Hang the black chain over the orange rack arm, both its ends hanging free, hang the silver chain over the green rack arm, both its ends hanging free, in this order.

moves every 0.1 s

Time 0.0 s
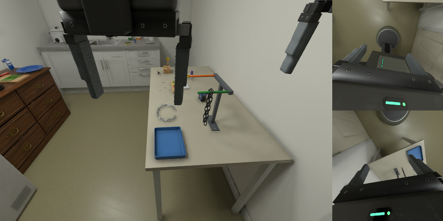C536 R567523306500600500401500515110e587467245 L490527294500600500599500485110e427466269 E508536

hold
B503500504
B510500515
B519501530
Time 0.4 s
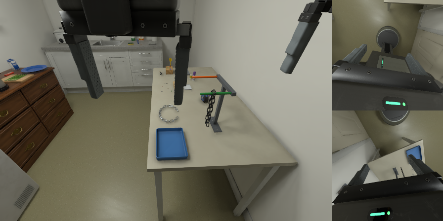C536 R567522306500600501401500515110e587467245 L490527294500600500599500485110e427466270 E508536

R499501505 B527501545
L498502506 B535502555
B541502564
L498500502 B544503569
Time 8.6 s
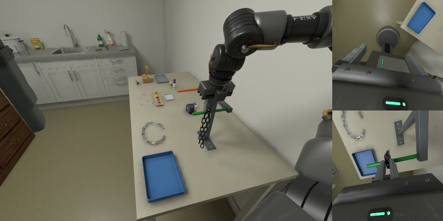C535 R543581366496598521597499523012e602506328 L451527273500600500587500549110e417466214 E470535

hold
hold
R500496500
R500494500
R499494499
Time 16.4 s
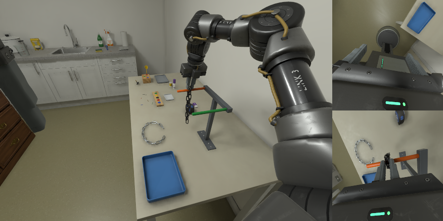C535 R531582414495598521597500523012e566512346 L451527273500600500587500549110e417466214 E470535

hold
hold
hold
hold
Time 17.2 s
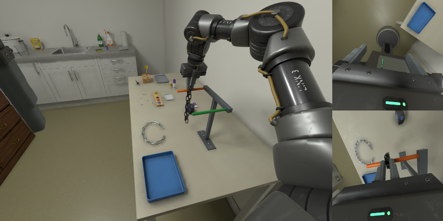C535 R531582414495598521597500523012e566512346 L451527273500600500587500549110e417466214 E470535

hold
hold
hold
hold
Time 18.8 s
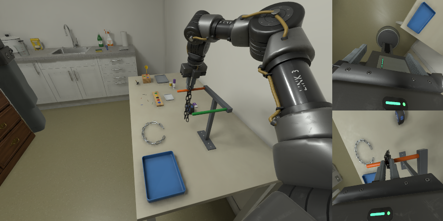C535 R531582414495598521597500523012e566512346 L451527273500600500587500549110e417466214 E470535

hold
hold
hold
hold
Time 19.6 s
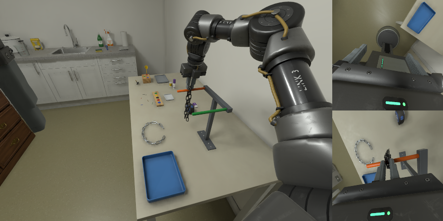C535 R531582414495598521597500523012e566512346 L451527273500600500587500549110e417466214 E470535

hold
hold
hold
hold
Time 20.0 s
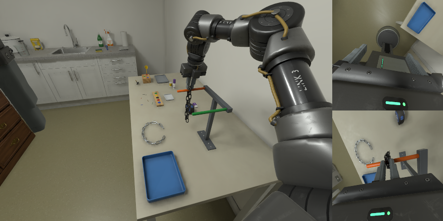C535 R531582414495598521597500523012e566512346 L451527273500600500587500549110e417466214 E470535

hold
hold
hold
hold
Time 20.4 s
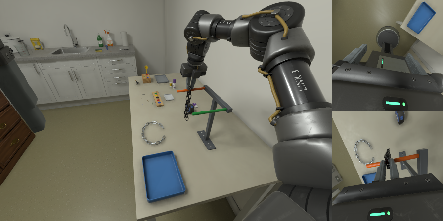C535 R531582414495598521597500523012e566512346 L451527273500600500587500549110e417466214 E470535

hold
hold
hold
hold
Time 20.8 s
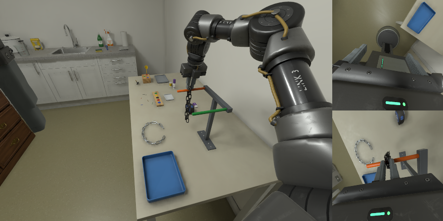C535 R531582414495598521597500523012e566512346 L451527273500600500587500549110e417466214 E470535

hold
hold
hold
hold
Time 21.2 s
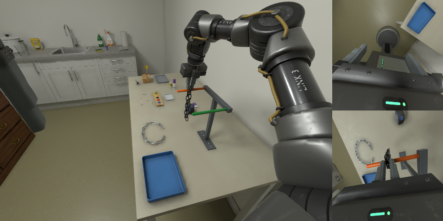C535 R531582414495598521597500523012e566512346 L451527273500600500587500549110e417466214 E470535

hold
hold
hold
hold
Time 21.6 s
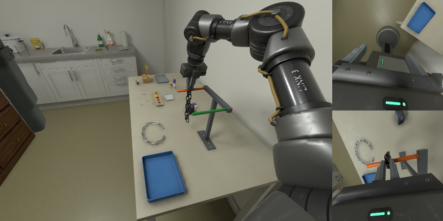C535 R531582414495598521597500523012e566512346 L451527273500600500587500549110e417466214 E470535

hold
hold
hold
hold
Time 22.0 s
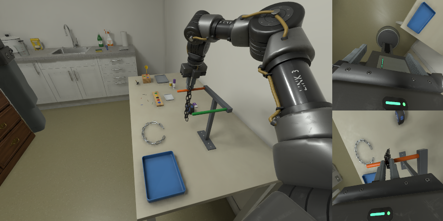C535 R531582414495598521597500523012e566512346 L451527273500600500587500549110e417466214 E470535

R500500500500500500526
hold
hold
hold
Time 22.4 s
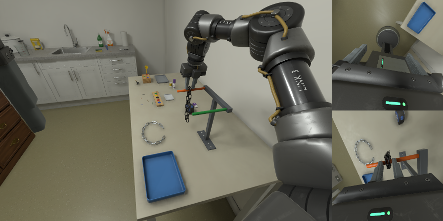C535 R531582414495598521597500523032e566512346 L451527273500600500587500549110e417466214 E470535

hold
hold
hold
hold
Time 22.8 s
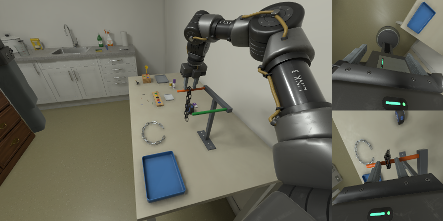C535 R531582414495598521597500523038e566512346 L451527273500600500587500549110e417466214 E470535

hold
hold
hold
R499488500500500500503
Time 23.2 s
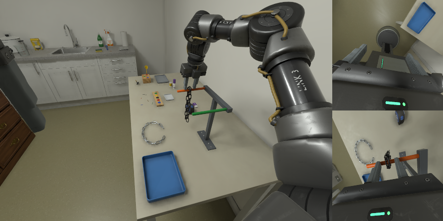C535 R531582414495598521597500523038e566512346 L451527273500600500587500549110e417466214 E470535

R496476499500500500507
R484471498501501500500
R471476497501502500500
R458489497501503500500
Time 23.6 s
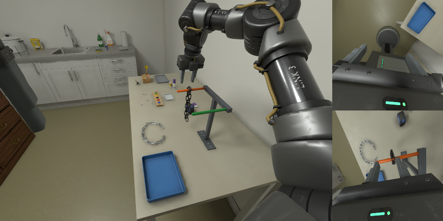C535 R525572414495598521598500522045e558507345 L451527273500600500587500549110e416466214 E470535

R450502498502503500500
R448509499503503501500
R448511498503504501500
R450514497502504501500
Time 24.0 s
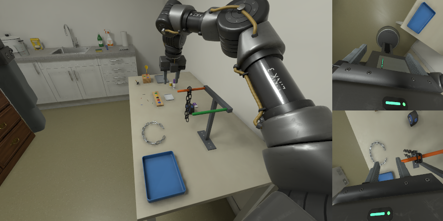C535 R504574413496597525599500516045e544510345 L451528273500600500587500549110e417466214 E470535

R452519497502504500500
R456528498503503500500
R461535499503503501500
R469541499503504501500
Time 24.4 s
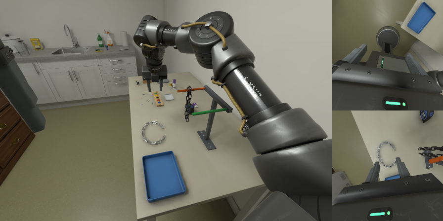C535 R486585412497596528599500511045e529518346 L451528273500600500587500549110e417466214 E470535

R475545499503504501500
R478548499503503500500
R479548499502503500500
R479548499502503500500
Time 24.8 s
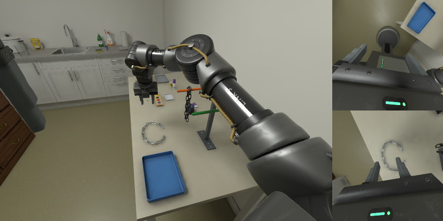C535 R475605412498595531600500506045e521530348 L451527273500600500587500549110e417466214 E470535

R480549500503504501500
R481551499503504501500
R485550500503504500500
R488550500503503500500
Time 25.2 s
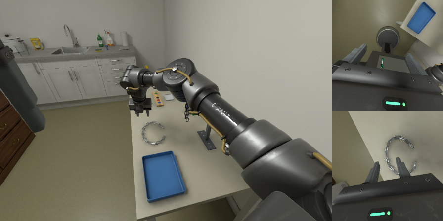C535 R468626412500594535600500500045e513545348 L451527273500600500587500549110e417466214 E470535

R491548500503503500500
R496540500
R499528500501501500500
R500514500
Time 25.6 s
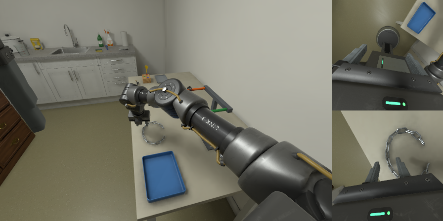C535 R466643412501593537600500497045e508558346 L451528273500600500587500549110e417466214 E470535

R500504500
hold
hold
hold
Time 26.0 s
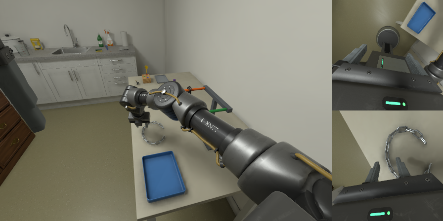C535 R466644412501593537600500497045e507559346 L451527273500600500587500549110e417466214 E470535

R499509499501497500494
R499518499501494500493
R499521499500494501500
R499518500e502516500
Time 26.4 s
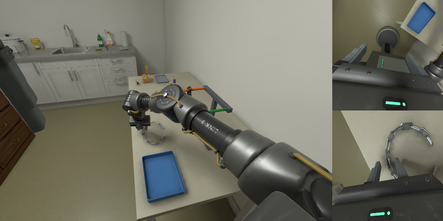C535 R465650411498593538600501504038e509562346 L451527273500600500587500549110e417466214 E470535

R500516499500499500500e499516498
R500513499
R500507500
R500503500
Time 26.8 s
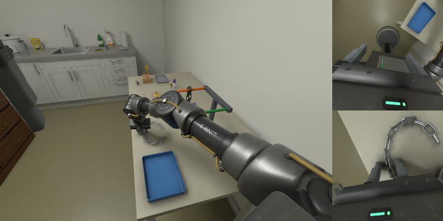C535 R465655411498593538600500504038e508567345 L451527273500600500587500549110e417466214 E470535

hold
R500500500500500500462
hold
hold
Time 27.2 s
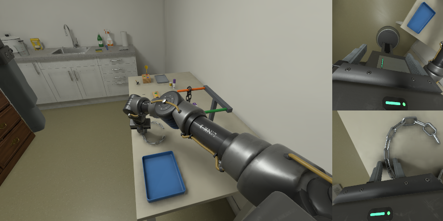C535 R465655411498593538600500504023e508568345 L451527273500600500587500549110e417466214 E470535

hold
hold
hold
R500499500
R500494500
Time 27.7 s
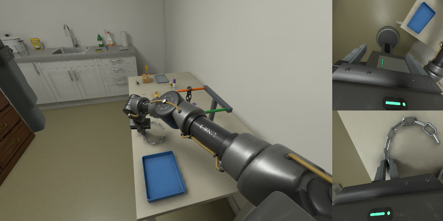C535 R465655411498593538600500504012e508568345 L451527273500600500587500549110e417466214 E470535

R500488500
R500482500
R500481499
R500486500
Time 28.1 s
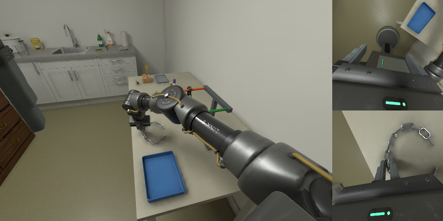C535 R465649411498592538600500504012e509562347 L451527273500600500587500549110e417466214 E470535

hold
hold
hold
hold
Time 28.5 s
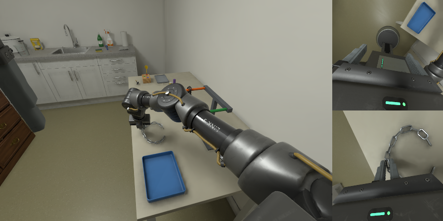C535 R465647411498593538600500504012e510562347 L451527273500600500587500549110e417466214 E470535

R500491500
R500480500500499500500
R500468500500498500500
R500460499500498500500
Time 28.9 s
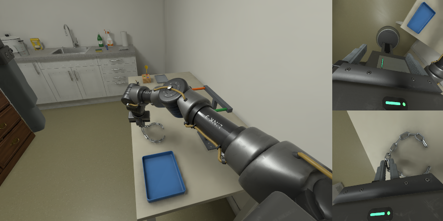C535 R465640411498592538600500505012e511556348 L451527273500600500587500549110e417466214 E470535

R500451499500498500500
R500447499500498500500
R500444500500498500500
R500444500499497500500
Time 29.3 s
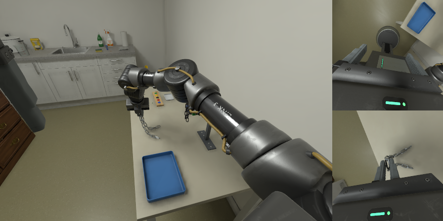C535 R465619411496592538600501508012e515542348 L451527273500600500587500549110e417466214 E470535

R501444498
R504444495500498500500
R510448488500497499500
R516455481e528462497
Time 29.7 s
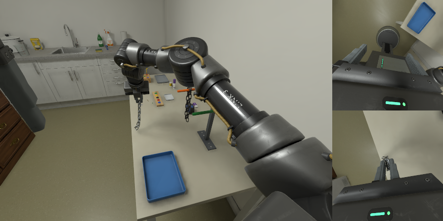C535 R467596409495593538599500512012e519528346 L451527273500600500587500549110e417466214 E470535

R523464473500498500500e540460499
R528475467500498500500e546465499
R532485463499497500500e548469497
R533491461e545475496
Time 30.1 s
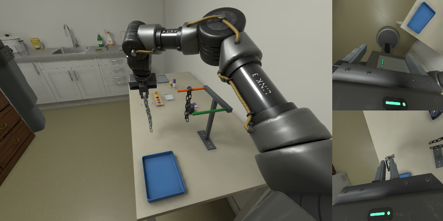C535 R475585398494592539599500515012e537513346 L451527273500600500587500549110e417466214 E470535

R533494460499498500500e543480496
R532494461499498500500e539479492
R532494461499498500500e537481490
R533494460499498499500e537485490
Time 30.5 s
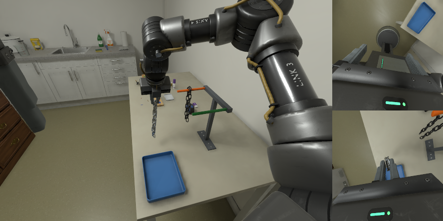C535 R491582380492592538598501519012e554504342 L451528273500600500587500549110e417466214 E470535

R533494460499497499500e536490491
R533494461e535492491
R533495466499498500500e534491488
R532496474e532487484
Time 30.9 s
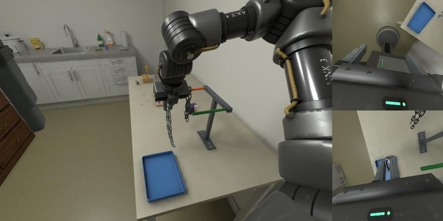C535 R504579365491592538598500522012e569500338 L451527273500600500587500549110e417466214 E470535

R532497482499499500500e532491485
R531498490e532499490
R532500499e532507494
R532500505
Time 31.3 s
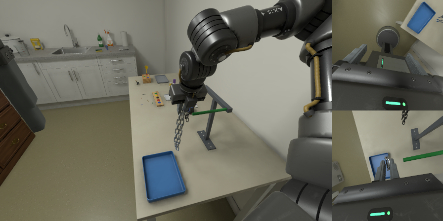C535 R518579360491592537597500523012e583499333 L451527273500600500587500549110e417466214 E470535

R529500507
R527500506
R525500505
R524499505
